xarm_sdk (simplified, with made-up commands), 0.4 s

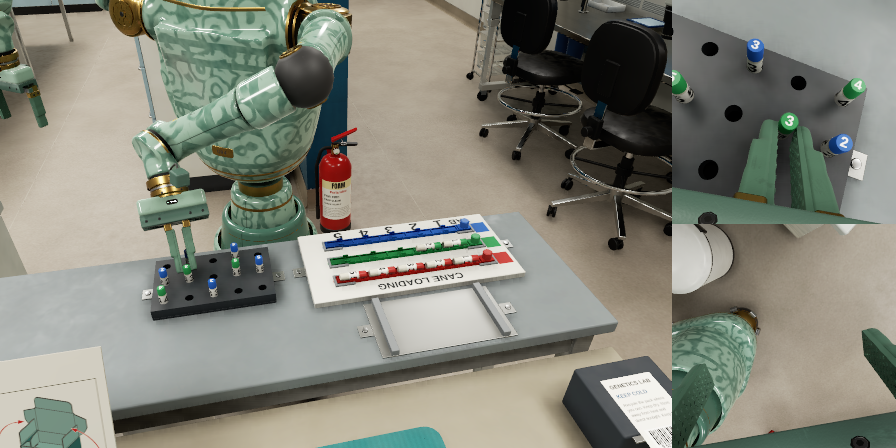R 320 -431 966, 0 0 -100, 0 -100 0, 110. L 551 188 895, 47 46 -75, 70 -72 0, 11. Base. Camera 1077 692 1457, -75 -32 -57, -39 92 0
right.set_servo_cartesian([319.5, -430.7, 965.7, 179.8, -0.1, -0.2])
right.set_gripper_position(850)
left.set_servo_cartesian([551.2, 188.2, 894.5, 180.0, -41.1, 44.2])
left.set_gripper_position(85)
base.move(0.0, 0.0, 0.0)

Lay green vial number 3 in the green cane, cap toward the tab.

right.set_servo_cartesian([319.3, -430.6, 965.8, 179.8, -0.1, -0.2])
left.set_servo_cartesian([551.3, 189.4, 923.1, 179.1, -40.2, 45.8])
left.set_gripper_position(0)
